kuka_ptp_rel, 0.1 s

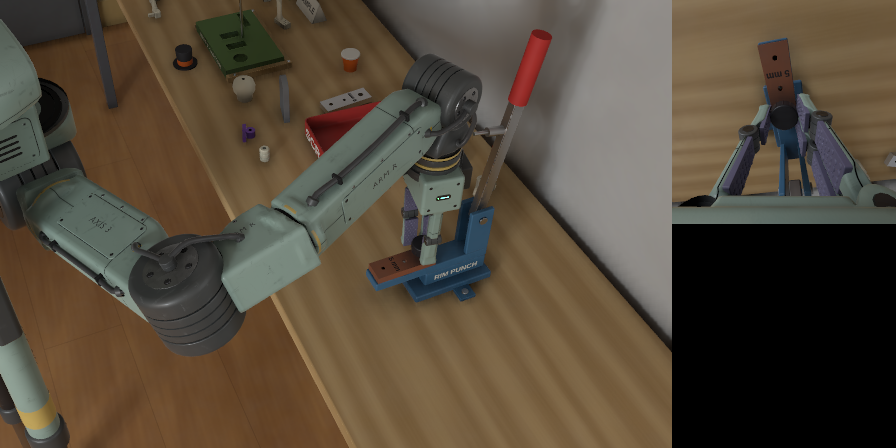R joints 92 102 -77 98 103 -101 32, 599 -337 86, 0 0 -100, 41 91 0, 28. Torso joints 555. Base. Camera -2 -875 927, 45 54 -71, 78 -63 1

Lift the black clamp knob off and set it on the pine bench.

PTP_REL {A1 -0.07, A2 -0.25, A3 0.16, A4 -0.11, A5 -0.15, A6 -0.22, A7 -12.50}
GRIP(18.4)
